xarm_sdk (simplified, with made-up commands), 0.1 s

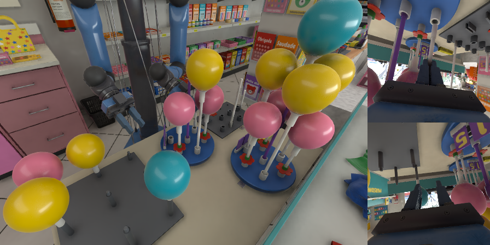R 573 -130 950, 71 41 -57, -49 87 0, 38. L 501 135 923, 63 55 -55, -65 76 0, 8. Base. Camera 1042 -146 1314, -73 30 -62, 37 93 1
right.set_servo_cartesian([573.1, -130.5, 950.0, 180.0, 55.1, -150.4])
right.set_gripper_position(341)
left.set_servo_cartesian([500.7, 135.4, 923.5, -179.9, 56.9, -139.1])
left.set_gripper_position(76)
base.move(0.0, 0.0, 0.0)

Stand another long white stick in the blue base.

right.set_servo_cartesian([573.4, -130.4, 949.7, 179.9, 55.1, -150.4])
left.set_servo_cartesian([500.9, 132.3, 922.3, -179.8, 56.6, -139.2])
left.set_gripper_position(0)
base.move(0.1, 0.1, 0.0)
